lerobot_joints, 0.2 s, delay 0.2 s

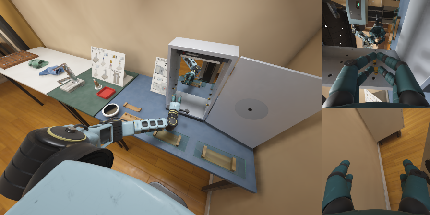R joints -9 5 -34 33 18 -87 -51, -76 -239 616, -89 -22 -40, -1 89 -46, 112, tips 19 -66 131, 19 66 131, -19 66 131, -19 -66 131. L joints 30 28 -61 79 121 59 -69, 643 210 961, 97 24 1, 3 -6 -100, 0, tips 19 7 130, 19 -6 130, -19 -13 132, -19 11 131. Torso joints 782. Base. Camera 120 39 1479, 56 33 -76, 50 -87 0
{"right_j1.pos": -9.3, "right_j2.pos": 5.2, "right_j3.pos": -34.2, "right_j4.pos": 32.8, "right_j5.pos": 18.4, "right_j6.pos": -86.8, "right_j7.pos": -51.2, "right_grip.pos": 100, "right_thumb_x.pos": 18.6, "right_thumb_y.pos": -65.9, "right_thumb_z.pos": 131.2, "right_index_x.pos": 18.6, "right_index_y.pos": 65.7, "right_index_z.pos": 131.2, "right_middle_x.pos": -18.6, "right_middle_y.pos": 65.7, "right_middle_z.pos": 131.2, "right_ring_x.pos": -18.6, "right_ring_y.pos": -65.7, "right_ring_z.pos": 131.2, "left_j1.pos": 29.6, "left_j2.pos": 28.0, "left_j3.pos": -60.7, "left_j4.pos": 79.4, "left_j5.pos": 120.7, "left_j6.pos": 59.2, "left_j7.pos": -68.7, "left_grip.pos": 0, "left_thumb_x.pos": 18.6, "left_thumb_y.pos": 7.2, "left_thumb_z.pos": 130.4, "left_index_x.pos": 18.6, "left_index_y.pos": -6.2, "left_index_z.pos": 130.2, "left_middle_x.pos": -18.6, "left_middle_y.pos": -12.7, "left_middle_z.pos": 131.6, "left_ring_x.pos": -18.6, "left_ring_y.pos": 11.2, "left_ring_z.pos": 131.4, "t1.pos": 782.4, "forward.pos": 0.0, "left.pos": 0.0, "turn_left.pos": 0.0}

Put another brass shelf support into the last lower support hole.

{"right_j1.pos": -9.5, "right_j2.pos": 5.3, "right_j3.pos": -34.2, "right_j4.pos": 33.3, "right_j5.pos": 18.4, "right_j6.pos": -87.0, "right_j7.pos": -51.2, "right_grip.pos": 100, "right_thumb_x.pos": 18.6, "right_thumb_y.pos": -65.8, "right_thumb_z.pos": 131.2, "right_index_x.pos": 18.6, "right_index_y.pos": 65.7, "right_index_z.pos": 131.2, "right_middle_x.pos": -18.6, "right_middle_y.pos": 65.7, "right_middle_z.pos": 131.2, "right_ring_x.pos": -18.6, "right_ring_y.pos": -65.7, "right_ring_z.pos": 131.2, "left_j1.pos": 31.4, "left_j2.pos": 29.1, "left_j3.pos": -61.4, "left_j4.pos": 79.1, "left_j5.pos": 123.9, "left_j6.pos": 59.3, "left_j7.pos": -73.1, "left_grip.pos": 0, "left_thumb_x.pos": 18.6, "left_thumb_y.pos": 5.7, "left_thumb_z.pos": 129.9, "left_index_x.pos": 18.6, "left_index_y.pos": -3.8, "left_index_z.pos": 129.2, "left_middle_x.pos": -18.6, "left_middle_y.pos": -6.1, "left_middle_z.pos": 129.2, "left_ring_x.pos": -18.6, "left_ring_y.pos": 4.8, "left_ring_z.pos": 129.1, "t1.pos": 781.9, "forward.pos": 0.0, "left.pos": 0.0, "turn_left.pos": 0.0}
